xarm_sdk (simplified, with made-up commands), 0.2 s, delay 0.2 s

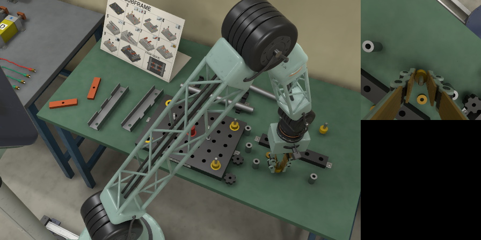R 403 -515 46, 0 0 -100, -20 98 0, 29. Base. Camera -335 -282 1368, 57 10 -82, 12 -99 -4
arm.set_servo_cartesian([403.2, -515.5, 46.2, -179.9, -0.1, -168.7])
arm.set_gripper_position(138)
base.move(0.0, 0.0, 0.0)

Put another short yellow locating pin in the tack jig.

arm.set_servo_cartesian([405.0, -504.4, 76.6, -179.9, -0.1, -168.7])
arm.set_gripper_position(91)
base.move(0.1, 0.1, 0.0)
